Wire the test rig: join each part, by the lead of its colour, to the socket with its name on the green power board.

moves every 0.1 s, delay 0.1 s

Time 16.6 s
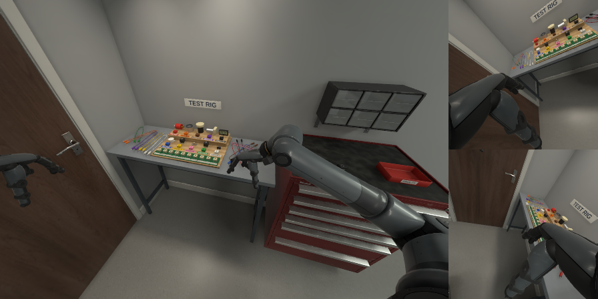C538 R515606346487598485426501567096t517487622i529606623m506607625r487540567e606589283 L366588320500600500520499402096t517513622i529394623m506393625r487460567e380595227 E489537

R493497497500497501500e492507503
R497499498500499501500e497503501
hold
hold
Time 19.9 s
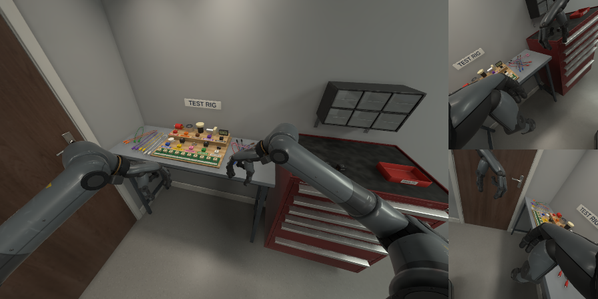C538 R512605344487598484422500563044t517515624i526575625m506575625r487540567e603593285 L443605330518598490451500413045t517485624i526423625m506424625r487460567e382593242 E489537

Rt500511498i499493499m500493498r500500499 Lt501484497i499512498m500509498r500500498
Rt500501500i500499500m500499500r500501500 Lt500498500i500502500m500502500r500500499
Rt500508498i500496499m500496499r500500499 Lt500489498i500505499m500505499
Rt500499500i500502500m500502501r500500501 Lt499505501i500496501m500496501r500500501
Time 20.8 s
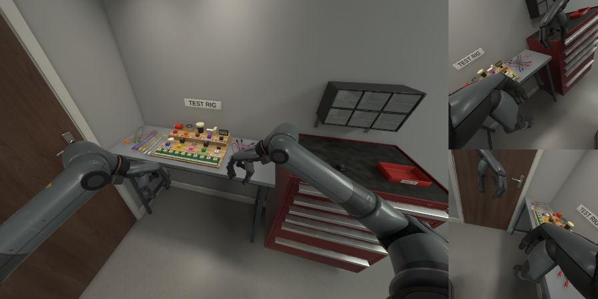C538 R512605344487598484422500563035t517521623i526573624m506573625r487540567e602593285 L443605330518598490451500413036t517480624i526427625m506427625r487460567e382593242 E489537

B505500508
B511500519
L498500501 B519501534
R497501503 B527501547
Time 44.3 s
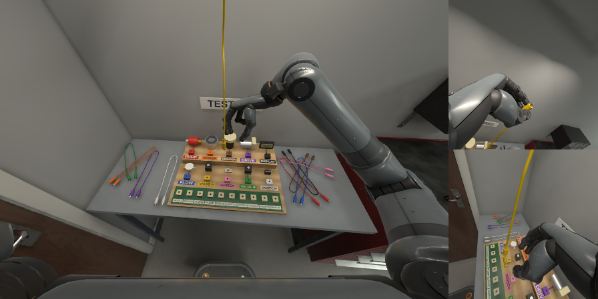C550 R508580333477592468426505567036t517521623i526573624m506573625r487540567e599583287 L501455335593534509510499401007t516466623i524442625m506443624r486457557e406512287 E500549

R488502499
hold
hold
hold
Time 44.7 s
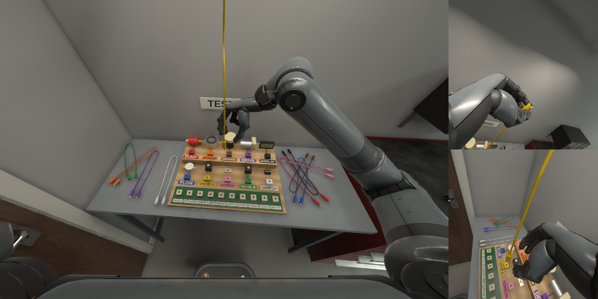C550 R503581334475593475428500569036t517521623i526573624m506573625r487540567e598585287 L501455335593534509510499401007t516466623i524442625m506443624r486457557e406512287 E500549

hold
hold
hold
hold
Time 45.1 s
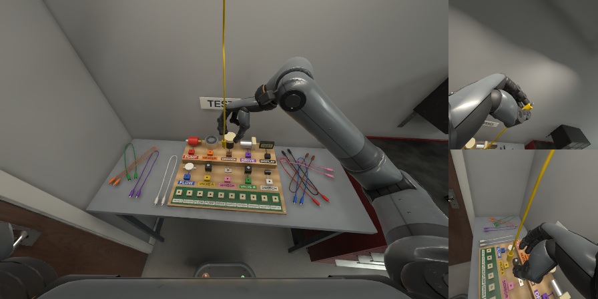C550 R503581334475593475428500569036t517521623i526573624m506573625r487540567e598585286 L501455335593534509510499401007t516466623i524442625m506443624r486457557e406512287 E500549

hold
hold
hold
hold
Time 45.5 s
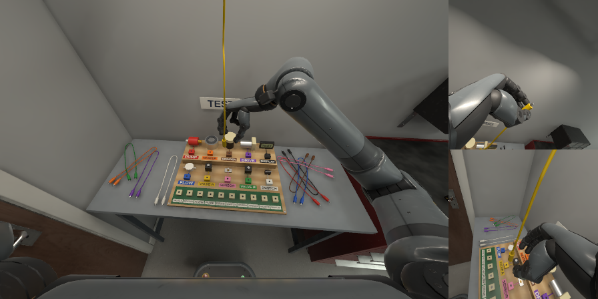C550 R503581334475593475428500569036t517521623i526573624m506573625r487540567e598585286 L501455335593534509510499401007t516466623i524442625m506443624r486457557e406512287 E500549

R493502496502500499500t500505500i500496500m500494499
R487503492m500494499
R488502492502500499500i500496500m500495500
R492501494t500503500i500496500m500496500
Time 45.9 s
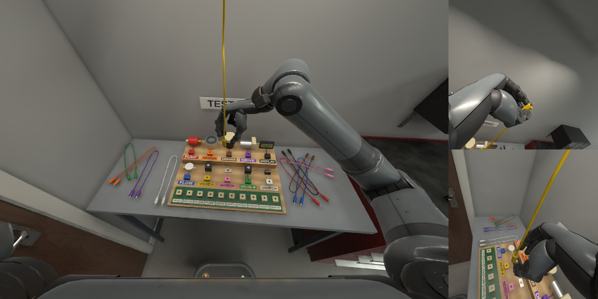C550 R501582332476594476428499569029t517524623i526570624m506569624r487540567e597585287 L501455335593534509510499401007t516466623i524442625m506443624r486457557e406512287 E500549

R496500497500500500500t500503500i500496500m500496500
R499499500i500496500m500495500
R501499502t500503500i500496500m500496500
Rt500503500i500496500m500496500
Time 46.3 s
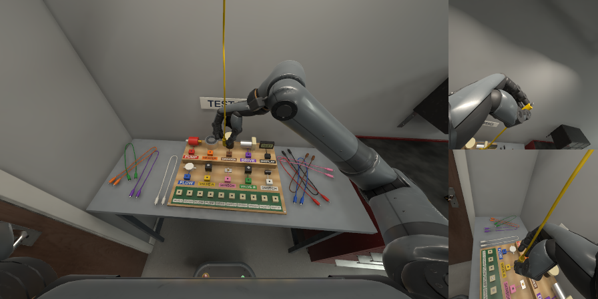C550 R499582331476594477428499569021t517527623i525566624m506564624r487540567e596585288 L501455335593534509510499401007t516466623i524442625m506443624r486457557e406512287 E500549

R500500501t500503500i500496500m500495500
Rt500504500i500496500
Rt500504500i500496500m500495500
Rt500504500i500496500m500495500
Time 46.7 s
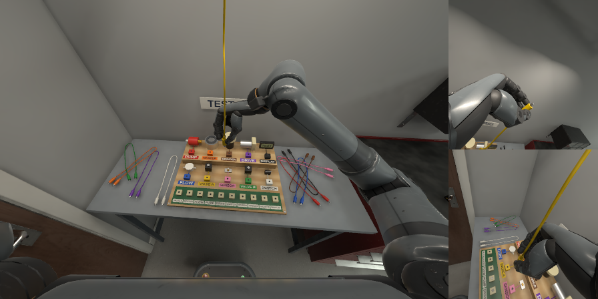C550 R499582331476594477428499569012t517531623i525561624m506558624r487540567e596585288 L501455335593534509510499401007t516466623i524442625m506443624r486457557e406512287 E500549

Rt500504500i500495500m500495500
Rt500499500i500495500m500495500
Rt500503499i500499499m500499499r500500499
Rt501510497i500497498m500497498r500500497
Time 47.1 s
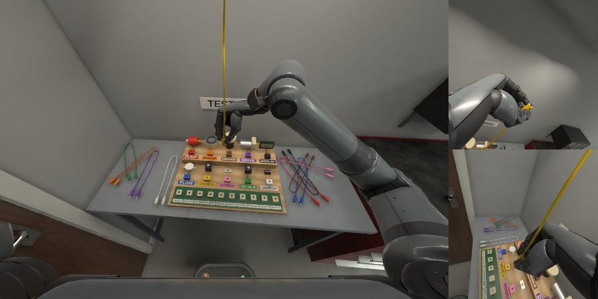C550 R499582331476594477428499569006t517532624i524557625m506554625r487540567e596585288 L501455335593534509510499401007t516466623i524442625m506443624r486457557e406512287 E500549

Rt502517495i500495498m500496497
R502498501i500494498m500494497r500500497 L498502499501500501500
R505495503500499500500i499492497m500493496r500500497 L496505498501501503500
R509489505501498501500t501513496i499490497m500492496r500500497 L491510496503504506500
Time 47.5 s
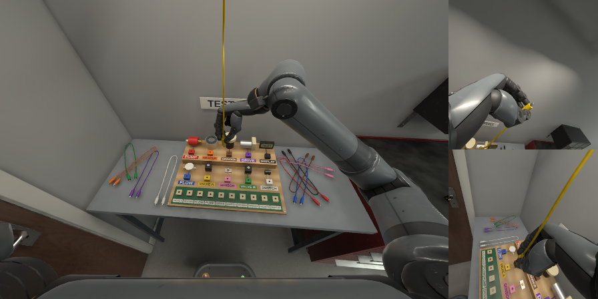C550 R499582331476594477428499569004t517535623i524558625m506554625r487540564e596585288 L501455335593535509510499401007t516466623i524442625m506443624r486457557e406512287 E500549

R513483507502497501500r500500497 L486515495504506509500
R518478508502496501500i499491497m500493497r500500497 L482521494505507511500
R522473509503496502500 L479525492507509513500
R523471508505497503500t501514495m500494497r500501497 L478527491507510515500
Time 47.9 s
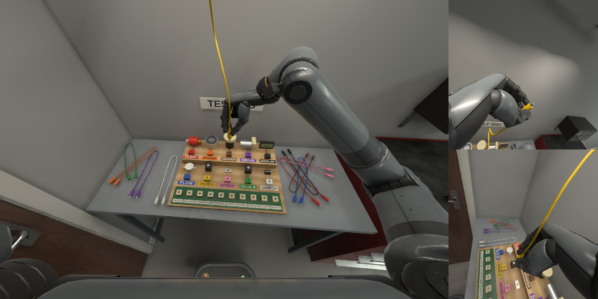C550 R504576334476594478426497567003t517535623i524557625m506553624r487540561e598582288 L496461333590544506504505400007t516466623i524442625m506443624r486457557e401516285 E500549

R524471506506497503500 L478528491507510515500
R524470505507498503500 L479528491507511514500
R522470504508499503500t501515495m500493497r500501499 L481528491506512514500e485511489
R521470503509500503500 L482529492506513514500
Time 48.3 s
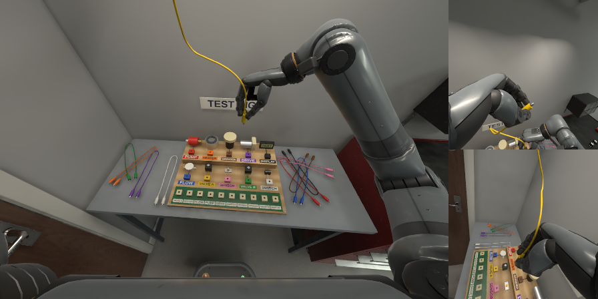C550 R515562338472595485423487562003t517535623i524557625m506553624r487541557e601578287 L485475329577563499485517403007t516466623i524442625m506443624r486457557e393522281 E500549

R521470503510500503500 L482530492506513514500
R519470503510500503500 L484531492506513513500
R517469503511501503500 L486531493505514512500
R515469503511501503500 L488531494505514512500
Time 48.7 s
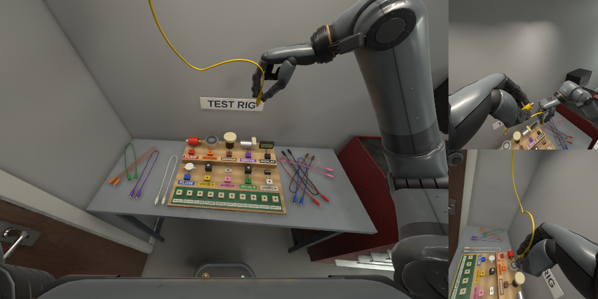C550 R524549340468595499424474559003t517535623i524557625m506552625r487542557e604576285 L477489325562578492463520409007t516466623i524442625m506443624r486457557e388528277 E500549

R513468503511501503500 L490531495506515511500
R511467504511501504500 L492532495506515511500
R508468504512501504500 L494533495506515510500
R506467503512501503500 L497534496506516509500
